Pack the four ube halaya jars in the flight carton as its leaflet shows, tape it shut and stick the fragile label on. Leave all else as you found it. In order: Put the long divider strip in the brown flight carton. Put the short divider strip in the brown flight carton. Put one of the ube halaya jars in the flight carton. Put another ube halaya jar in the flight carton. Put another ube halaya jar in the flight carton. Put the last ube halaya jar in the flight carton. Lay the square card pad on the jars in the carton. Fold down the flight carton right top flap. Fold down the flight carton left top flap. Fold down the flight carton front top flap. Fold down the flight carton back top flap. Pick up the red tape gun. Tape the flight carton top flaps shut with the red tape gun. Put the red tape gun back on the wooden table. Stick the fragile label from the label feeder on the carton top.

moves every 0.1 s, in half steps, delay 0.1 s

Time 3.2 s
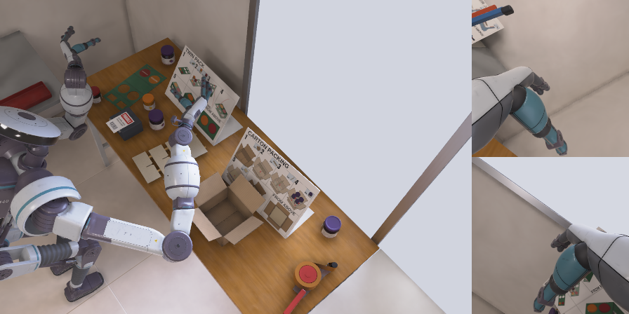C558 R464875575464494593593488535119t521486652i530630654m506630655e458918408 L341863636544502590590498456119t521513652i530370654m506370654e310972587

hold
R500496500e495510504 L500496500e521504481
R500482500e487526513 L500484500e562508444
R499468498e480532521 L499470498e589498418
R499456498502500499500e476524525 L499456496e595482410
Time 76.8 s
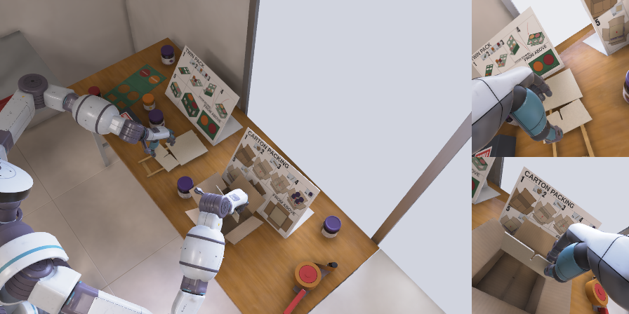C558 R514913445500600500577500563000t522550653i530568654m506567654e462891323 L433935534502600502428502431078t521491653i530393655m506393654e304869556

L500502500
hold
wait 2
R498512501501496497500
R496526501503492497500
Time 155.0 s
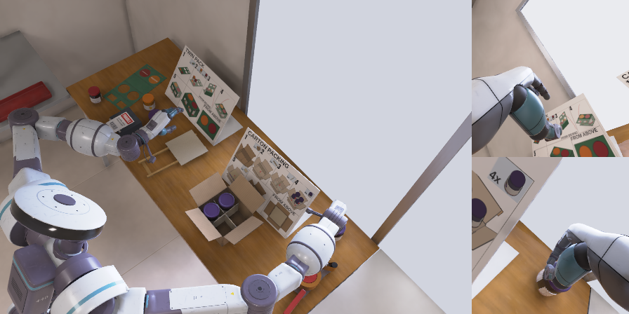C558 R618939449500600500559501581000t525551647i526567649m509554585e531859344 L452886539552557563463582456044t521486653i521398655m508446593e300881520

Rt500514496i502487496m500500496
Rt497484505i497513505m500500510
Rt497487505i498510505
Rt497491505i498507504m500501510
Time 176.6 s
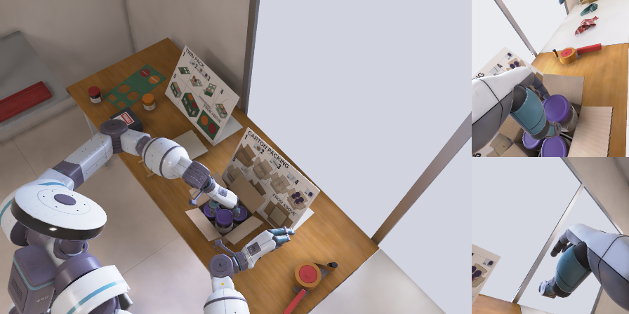C558 R556873399574558534552418524044t521514653i522602655m509554593e507853258 L505921444500600492401501511038t522481653i522400655m508444579e387894517

L500556500
L498552501
L497550499500500500500
L497538499
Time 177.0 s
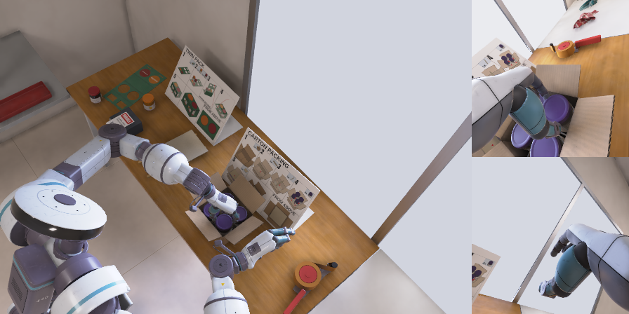C558 R556874399574558534552418524044t521514653i522602655m509554593e507853258 L505932444500600493401501511038t522481653i522400655m508444579e385899516

L499528498
L500512500
hold
hold
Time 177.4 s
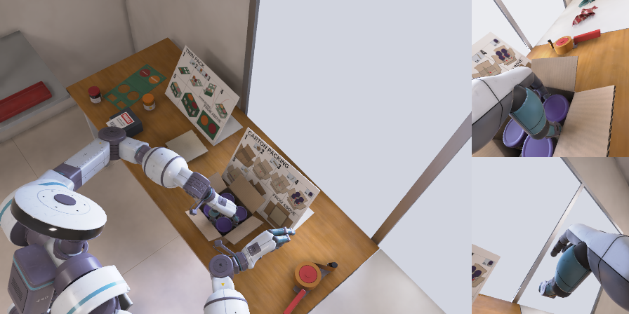C558 R556873399574558534552418524044t521514653i522602655m509554593e507853258 L505937444500600493401501511038t522481653i522400655m508444579e384901515

L500500500t502474495i502527495
L500500500t501491499i501509499
Lt500501500i501500500
Li501499500
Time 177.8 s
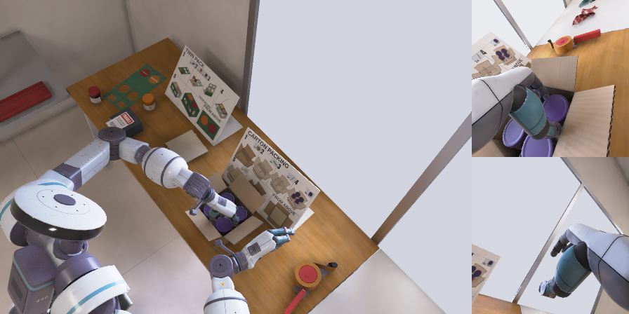C558 R556873399574558534552418524044t521514653i522602655m509554593e507853258 L505937444500600493401501511040t522482653i522399654m508444579e384901515

hold
Lt500501500i500499500
Lt500502500i500498500
Lt500503500i500498500
Lt500502500
Lt500502500m500501503
Li500501500m500500507
L500494500t499500500i500502500m500500507
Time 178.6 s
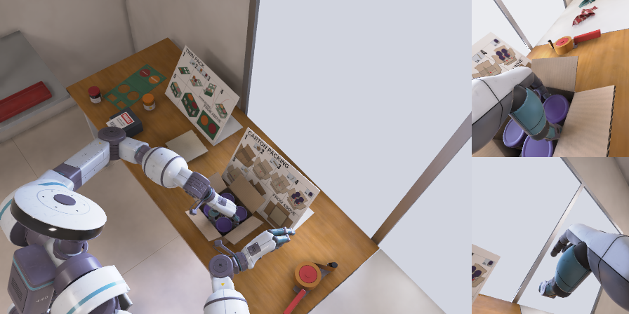C558 R556873399574558534552418524044t521514653i522602655m509554593e507853258 L505937444500600493401501511045t522486653i522396654m508445580e384901515

L500468500t500499500m500500508
L501436502m500500506e514464512
L499412504m500501505
L495406510502502499500m500501503
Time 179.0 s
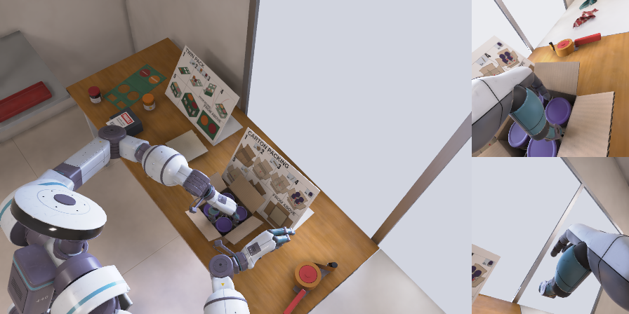C558 R556873399574558534552418524044t521514653i522602655m509554593e507853258 L505928444500600493401501511044t522486653i522398654m508445590e386895517

L484424535505508496500m500500502
L472448562508514493500
L460468583510520491500m500500501
L455476593511522488500e409470536
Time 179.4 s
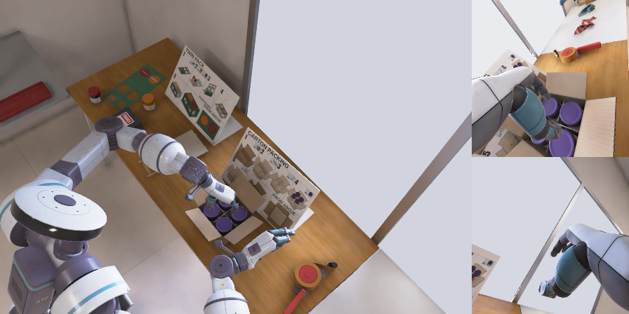C558 R557874399574558534552418524044t521514653i522602655m509554593e507853258 L500913456505600498402505520044t522486653i522398654m508445592e377888523

L454480597511522488500e403468532
L453480595511522488500e403472525
L455480595511522488500e406474520
L455486595511520488500e408478515
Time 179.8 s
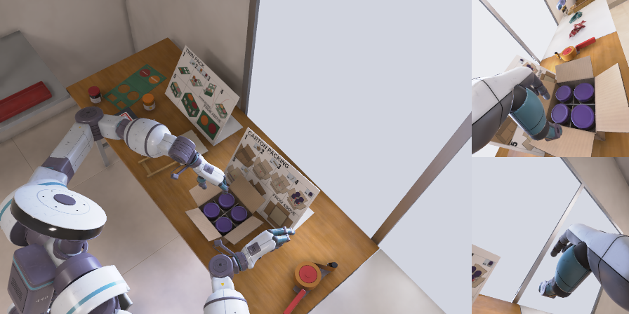C558 R556873399574558534552418524044t521514653i522602655m509554593e507853258 L492909473513599504407511534044t522486653i522398654m508446593e357882529

L456490597511520488500e413478510
L455498595511522490500
L455510595507522496500
L459516593503522501500
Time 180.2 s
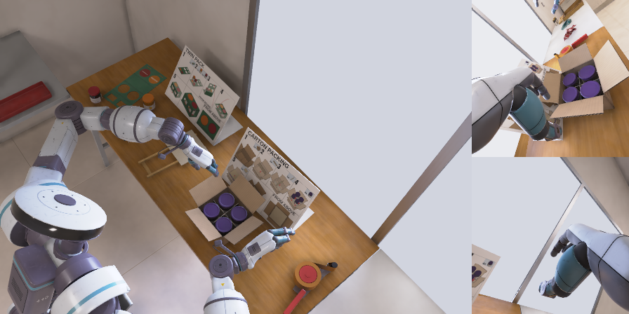C558 R556873399574557534552418524044t521514653i522602655m509554593e507853258 L482908496523597510415515551044t522486653i522398654m508446593e340879530

L461524593499520509500
L463534592497520511500
L463540592496522514500
R500500500 L462546590496522514500e504502499
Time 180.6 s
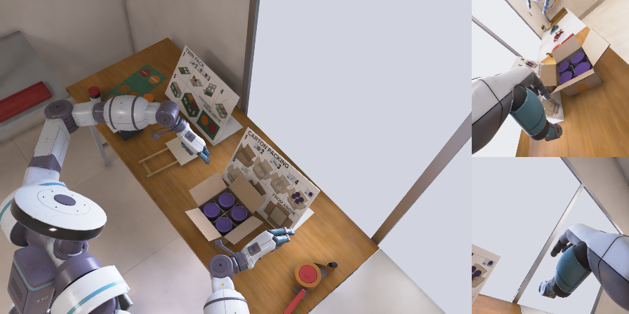C558 R556873399574558534552418524044t521514653i522602655m509554593e507853258 L475913513519598506422512562044t522486653i522398654m508446593e335879530

L463548588498522513500e513502500
L463550588498520513500e519504500
L463552588497520516500e530508501
L462550590499522515500e536506501
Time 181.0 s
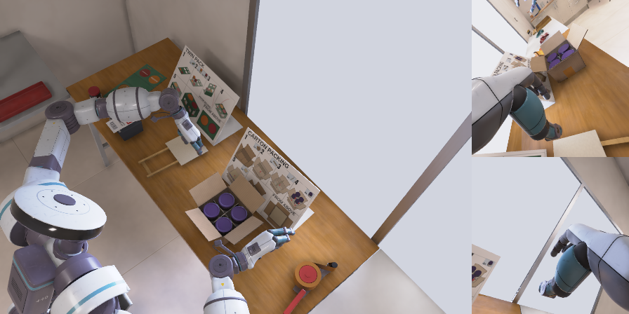C558 R556873399574558534552418524044t521514653i522602655m509554593e507853258 L467923531511599501432507573044t522486653i522398654m508446593e338880530

L462550590499522515500e542506501
L466544583498520513500e547504502
L479528551499512509500
L494510519502504506500
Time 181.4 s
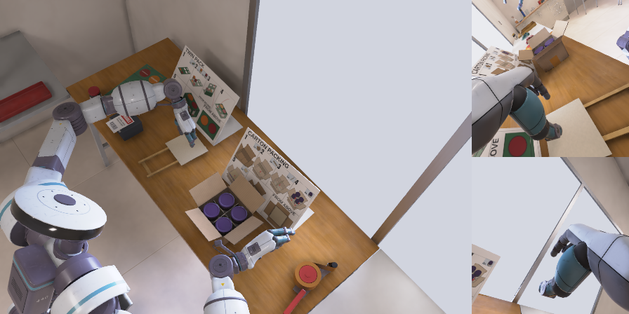C558 R556873399574558534552418524044t521514653i522602655m509554593e507853258 L459933549503600497443504582044t522486653i522398654m508446593e345881530

hold
hold
hold
hold
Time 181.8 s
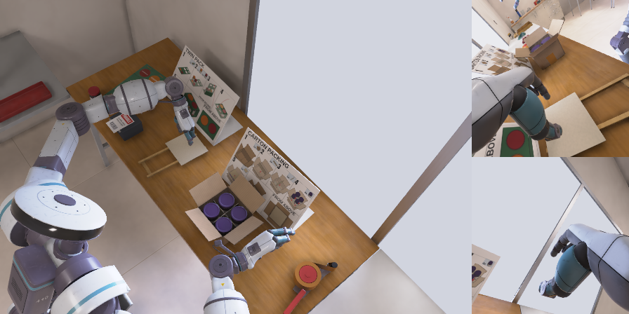C558 R556873399574558534552418524044t521514653i522602655m509554593e507853258 L459933550501600498444502582044t522486653i522398654m508446593e346881530

L501502502
L500502500
hold
hold
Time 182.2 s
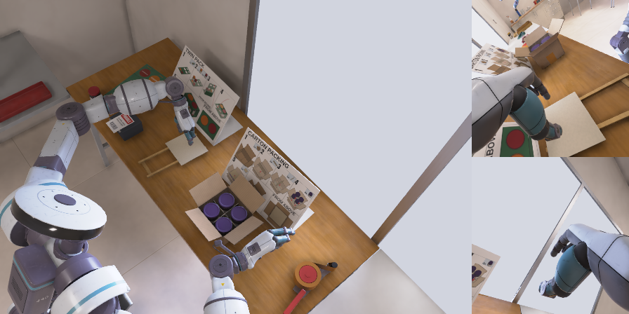C558 R556873399574558534552418524044t521514653i522602655m509554593e507853258 L459934550501600498443502582044t522486653i522398654m508446593e346881530

hold
Lt499502500i499497500m500500501
Lt499516500i500481496m499494513
Lt498532496i503467491m497466540
Lt499547485i507451479m497427543
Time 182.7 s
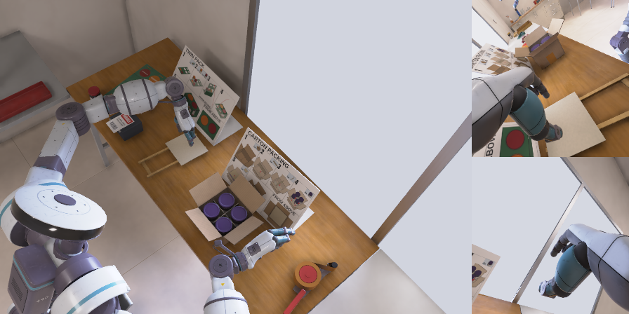C558 R556873399574558534552418524044t521514653i522602655m509554593e507853258 L459934550501600498443502582085t520507652i523374649m507431621e346881530

Lt500543478i508463482m498406525
Lt499527482m500429503
Lt501513488i503490493
Lt501504495m501485494
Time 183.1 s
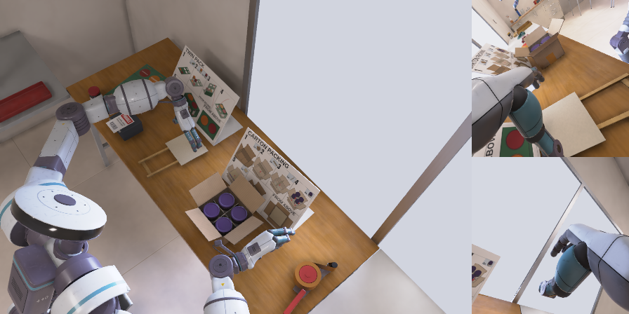C558 R556873399574558534552418524044t521514653i522602655m509554593e507853258 L459934550501600498443502582119t520542633i530344633m506348635e346881530

Lm500492496
L501520502t501496502i500503504m500500503
L499552503t500495504i500505505
L497580503t500495504i500505505m500505505
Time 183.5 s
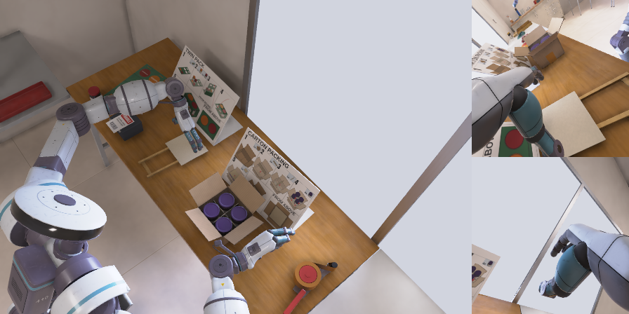C558 R556873399574558534552418524044t521514653i522602655m509554593e507853258 L459938550501600498443502582119t522541632i530343634m506343636e346883529

L497584505i500503501m500501500
L497574505t500493505i500506503m500503501e506522492
L497556503t500499502i500501501m500501501
L500542500t500497501i500502501m500502501
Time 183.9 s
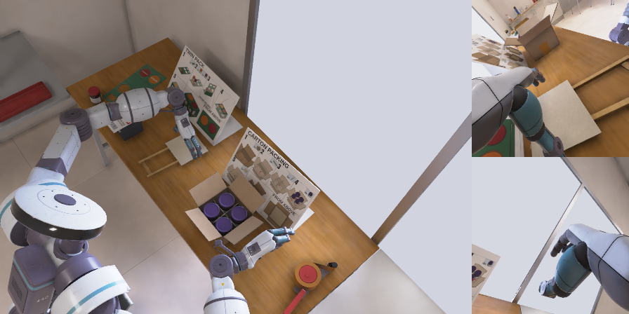C558 R556873399574558534552418524044t521514653i522602655m509554593e507853258 L458955551501600498443502582119t522536637i530348637m506347638e348888527

L499538498t500502499i500498500m500500501
L500528500
Lm500499500
hold
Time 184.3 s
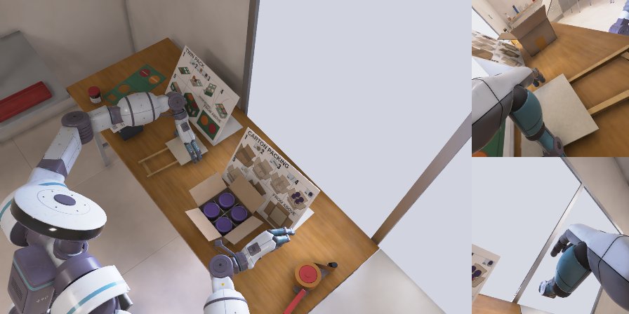C558 R556873399574558534552418524044t521514653i522602655m509554593e507853258 L458960551501600498443502582119t522537636i530347637m506346638e349891526

hold
hold
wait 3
L500498500
hold
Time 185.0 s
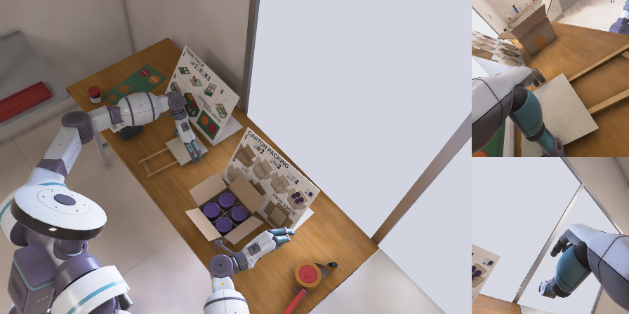C558 R556873399574558534552418524044t521514653i522602655m509554593e507853258 L458959551501600498443502582119t522537636i530347637m506346638e348891526

hold
hold
Lt500499502i500503502m500502502
Lt500495505i500506505m500505505
Lt500491506i500509507m500509507
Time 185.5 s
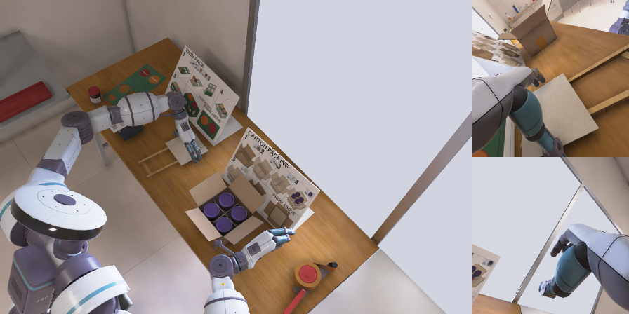C558 R556873399574558534552418524044t521514653i522602655m509554593e507853258 L458959551501600498443502582119t522536638i530349639m506348640e348891526

Lt500489507i500511508m500511508
Li500511508m500511508
Lt500499502i500504503m500511507
Lt500506496i500502500m500500499
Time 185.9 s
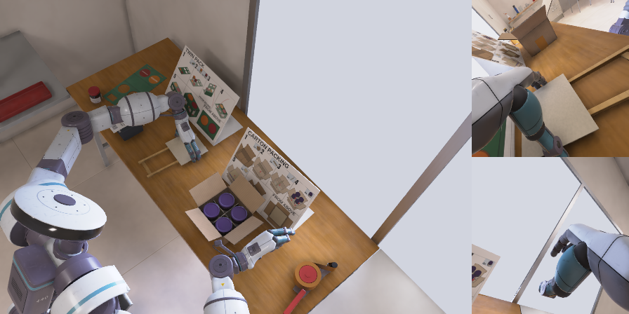C558 R556873399574558534552418524044t521514653i522602655m509554593e507853258 L458959551501600498443502582119t522530643i530357646m506357649e348891526

L498504501t500502498i500502500
hold
Lt499496502i500505502m500502501
hold
Lm500504502
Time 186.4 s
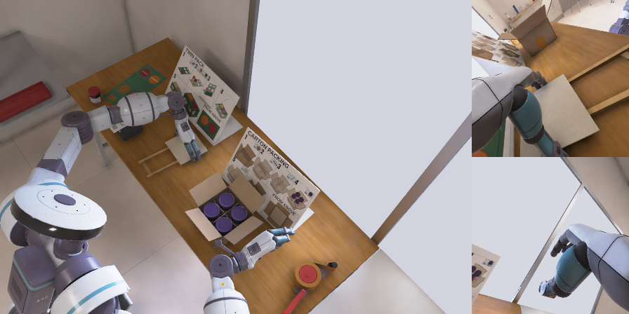C558 R556873399574558534552418524044t521514653i522602655m509554593e507853258 L458959551501600498443502582119t522531642i530359646m506358647e348891526

Lt500498501i500505503
hold
L500494500
L500488500
L500482500
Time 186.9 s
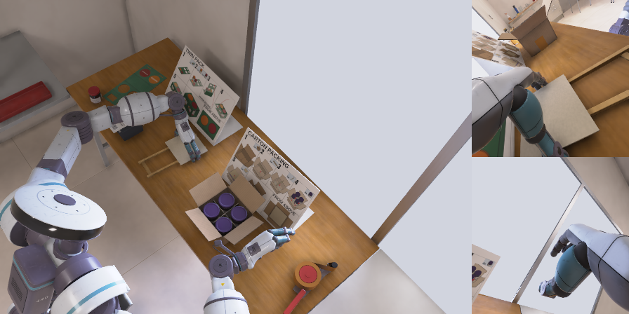C558 R556873399574558534552418524044t521514653i522602655m509554593e507853258 L458958551501600498443502582119t522529643i530359647m506359648e348890527

L500482500
L502482499
L502484499
L500490500
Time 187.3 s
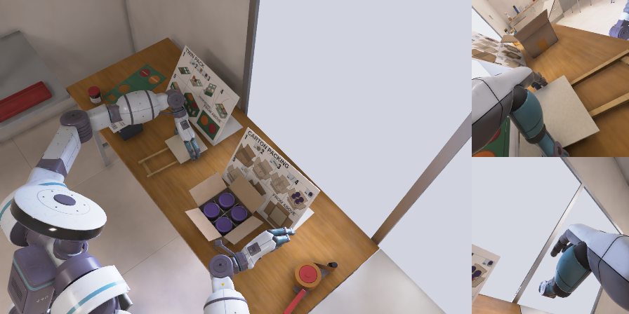C558 R556873399574558534552418524044t521514653i522602655m509554593e507853258 L458954551501600498443502582119t522529643i530359647m506359648e348889527

hold
hold
hold
L501470497
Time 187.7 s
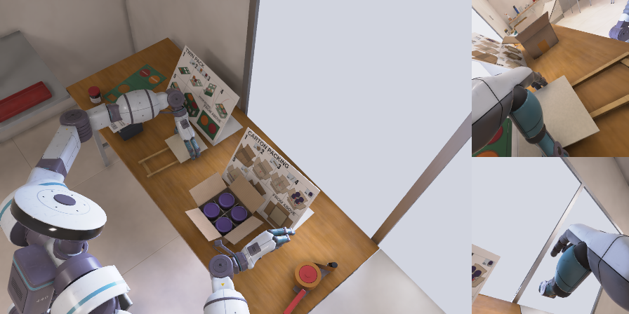C558 R556873399574558534552418524044t521514653i522602655m509554593e507853258 L458954551501600498443502582119t522529643i530359647m506359648e347889527

L504442492e492474509
L512424477501498497500e487468511
L522428457503498497500e486474509
L531426439503498497500
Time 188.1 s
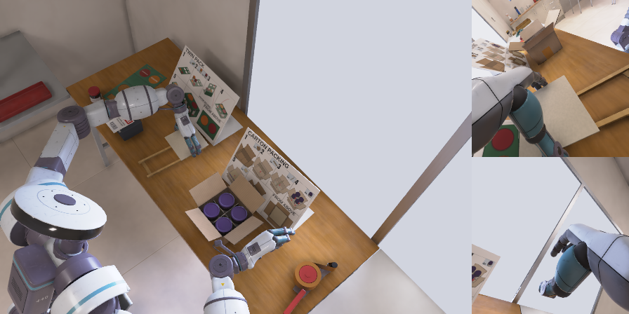C558 R556873399574558534552418524044t521514653i522602655m509554593e507853258 L460940546502600500443502582119t522529643i530359647m506359648e345884529

L535426427503500497500t500500499i499506502m500503501
L538424424503498495500
L538426424503498495500
L538426424503498495500e510478505
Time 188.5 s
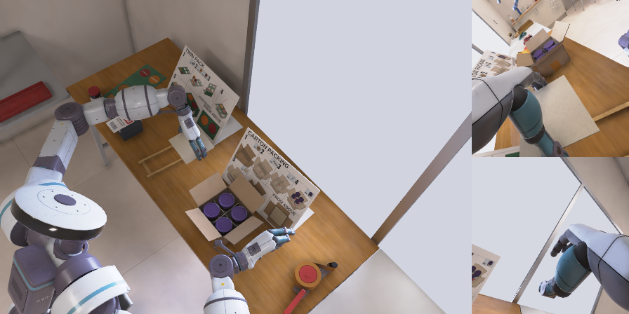C558 R556873399574558534552418524044t521514653i522602655m509554593e507853258 L469923529505600503442500581119t523530642i530359647m506359648e345880530

L538426422503498495500e515476506
L540426422502498493500e518480505
L539434420503500495500e528486503
L541444419503500495500e532488502
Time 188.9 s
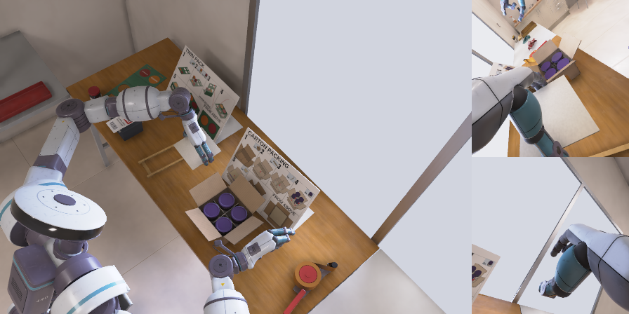C558 R556873399574558534552418524044t521514653i522602655m509554593e507853258 L476909515508599506441500580119t523530642i530359647m506359648e349876531

L541458419503498495500e536490501
L542472417503498495500t498500501i500505502
L543484412504498494500
L544500410504498494500
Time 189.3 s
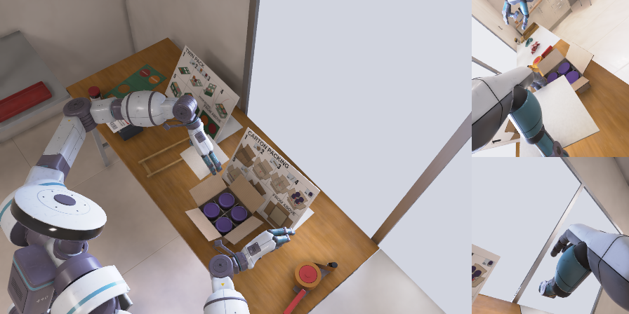C558 R556873399574558534552418524044t521514653i522602655m509554593e507853258 L485903497511599509439500580119t522530642i530359647m506359648e358875531

L545514407502498493500e546512491
L547526405502500493500
L547534405504500494500
L546538403504498494500
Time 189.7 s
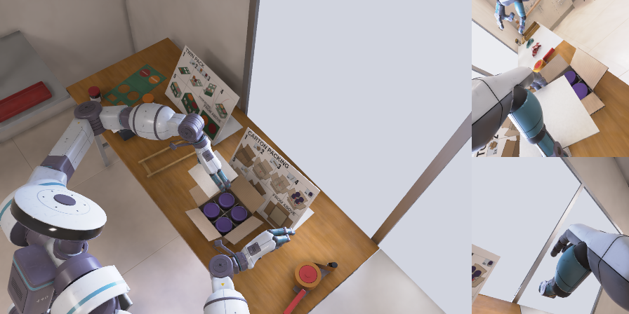C558 R556873399574558534552418524044t521514653i522602655m509554593e507853258 L494908477515598512439500579119t521530643i530359647m506359648e369878528

L546536403504498494500e559522481
L546536403504498492500e562522478
L544534410e560522476
L528524443501500496500
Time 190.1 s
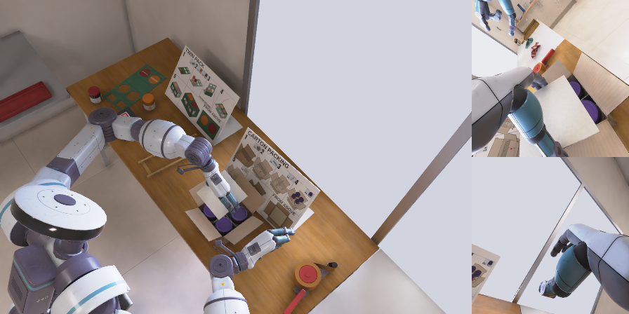C558 R556873399574558534552418524044t521514653i522602655m509554593e507853258 L504915457518597515437500578119t521530643i530359647m506359648e382883523

L510506480
hold
hold
hold
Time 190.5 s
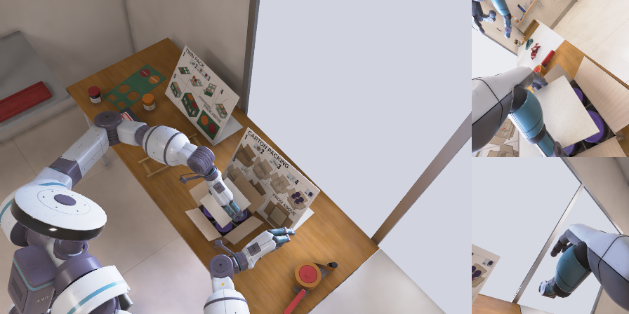C558 R556873399574557534552418524044t521514653i522602655m509554593e507853258 L505916455519597515437500578119t521530643i530359647m506359648e384884522

L502502499
hold
L502502499
Lt501499500
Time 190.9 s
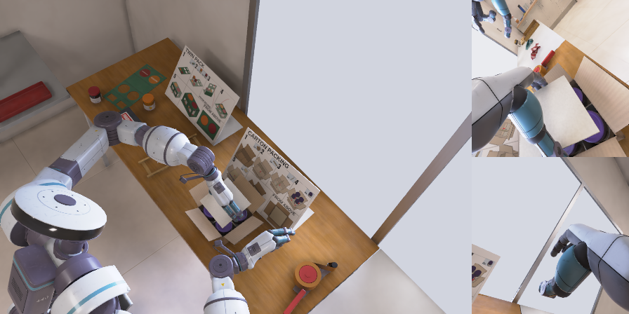C558 R556873399574558534552418524044t521514653i522602655m509554593e507853258 L505916455519597515437500578119t521530643i530359647m506359648e384884522

hold
hold
hold
L503520501496500501500
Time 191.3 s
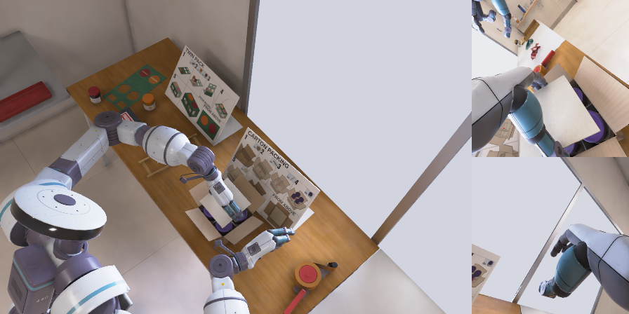C558 R556873399574558534552418524044t521514653i522602655m509554593e507853258 L505916455519597515437500578119t523530642i530359647m506359648e384884522

L504538501492502502500
L506548500490502503500
L507542502492502502500
L503538501494500502500t498499500
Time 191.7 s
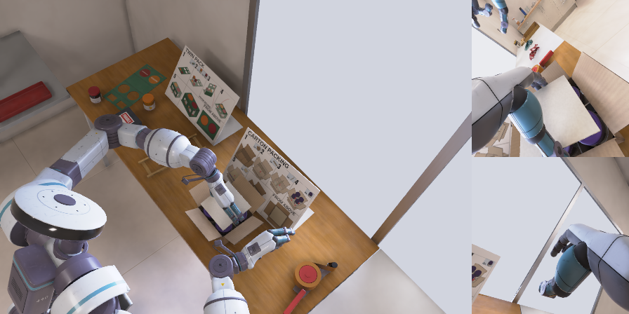C558 R556873399574558534552418524044t521514653i522602655m509554593e507853258 L507925455517598509438503579119t523530642i530359647m506359648e383889521

L500532500
L500530500
L500528500
L500516500
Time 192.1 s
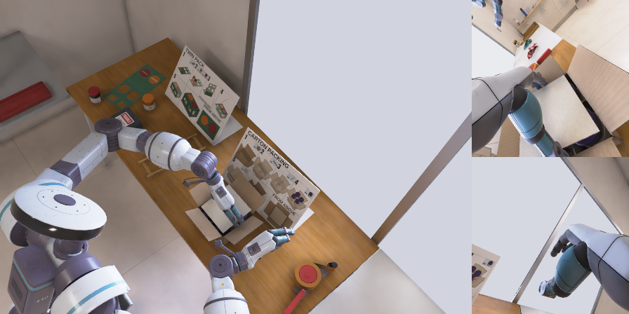C558 R556873399574558534552418524044t521514653i522602655m509554593e507853258 L507931455517598508438504578119t522530642i530359647m506359648e382893520

L500506500
hold
hold
Li500503502m500502501
Li500501500m500501500
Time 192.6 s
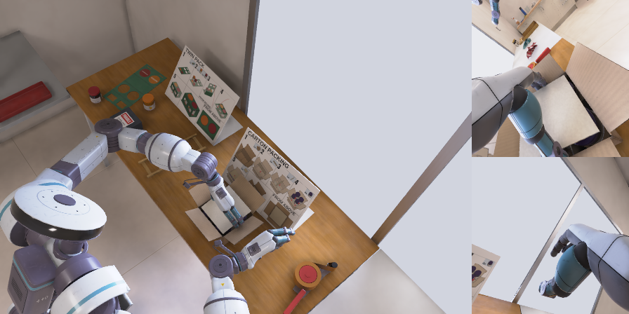C558 R556873399574558534552418524044t521514653i522602655m509554593e507853258 L507932455517598508438504578119t521530642i530359647m506359648e382893520

Lt500501500i500500499m500500499
Li500499499m500499499
Lt500502499m500499499
Lt500502499i500498499m500499499
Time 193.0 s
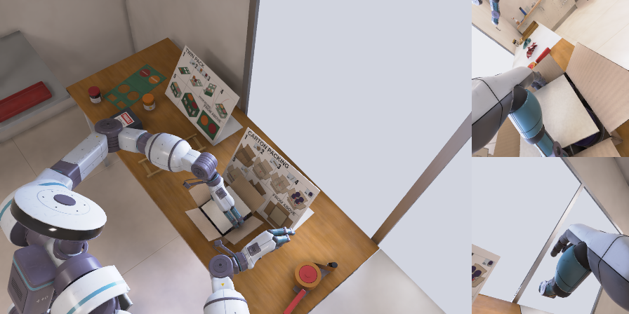C558 R556873399574558534552418524044t521514653i522602655m509554593e507853258 L507932454517598508438504578119t521531642i530358646m506358647e382893519

Lt500504497i500496497m500497497
Lt500506496i500492494m500493495
Lt500506495i500491492
Lt501504496i500492493
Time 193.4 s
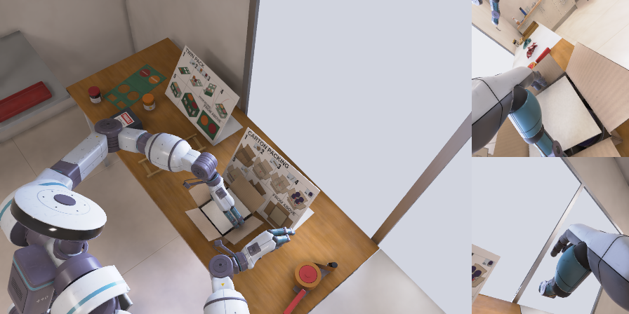C558 R556873399574558534552418524044t521514653i522602655m509554593e507853258 L507932455517598508438504578119t520536639i530353642m506353643e382893520

Lt501500500i500497498
Li500501501
Li500503503
Lt500499501
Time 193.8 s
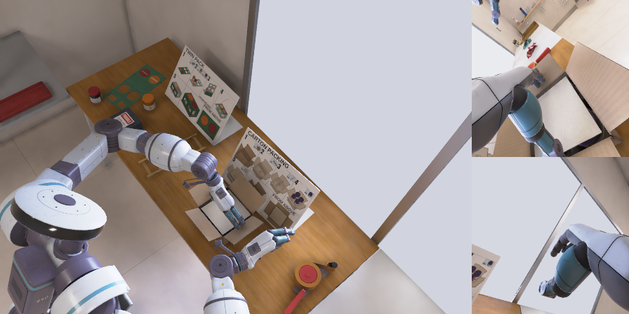C558 R556873399574558534552418524044t521514653i522602655m509554593e507853258 L507932455517598508438504578119t521537637i530349639m506351642e382893520

Lt500499501i500501501
hold
Lt500499501
L500500500
L498498501
hold
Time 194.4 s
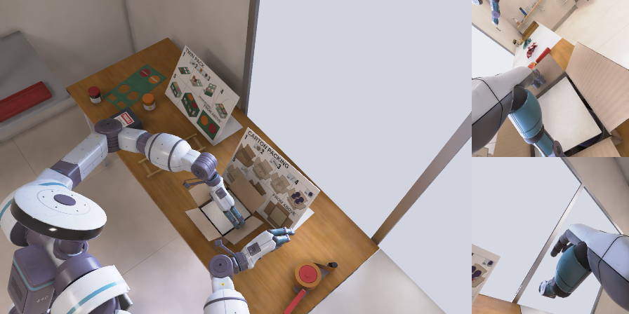C558 R556873399574558534552418524044t521514653i522602655m509554593e507853258 L507932455517598508438504578119t521536639i530351640m506351642e382893520

hold
hold
Rt506503501i500505500m500500501 Lt500501499
Rt537522499i502524497m499499518
Rt563550484i506547487m497536555
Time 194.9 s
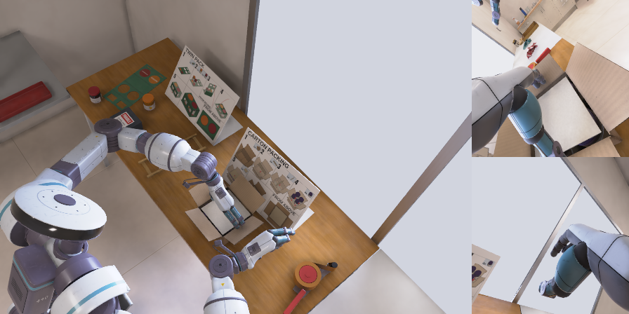C558 R556873399574558534552418524043t525515654i522604655m509554593e507853258 L506932455517598508438504578119t521536639i530351640m506351642e382893520

Rt562576462i510559474m497600554
Rt527587445i511545475m499626519
Rt491570451i510525482m501598484
Rt479541471i507511490m501543477
